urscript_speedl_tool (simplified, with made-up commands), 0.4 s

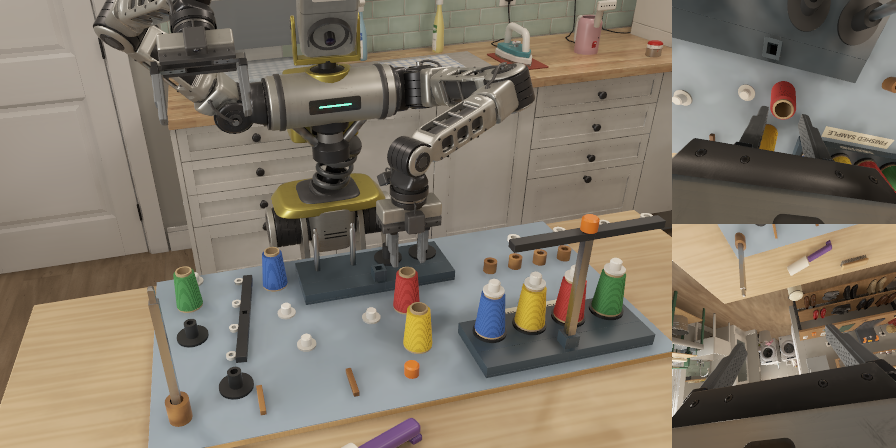R -204 294 861, 16 69 -70, 98 0 22, 110. L 110 642 982, 0 100 0, 98 0 22, 43. Base. Camera 1652, -2 50 87, 100 4 0

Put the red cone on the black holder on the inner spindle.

right: speedl(in_tool([0.000, 0.000, 0.000, 0.00, 0.00, 0.00]), a=5)
right: rq_move(0)
left: speedl(in_tool([-0.001, -0.001, 0.118, 0.00, 0.00, 0.00]), a=5)
left: rq_move(93)
set_base([0.000, 0.000, 0.000])
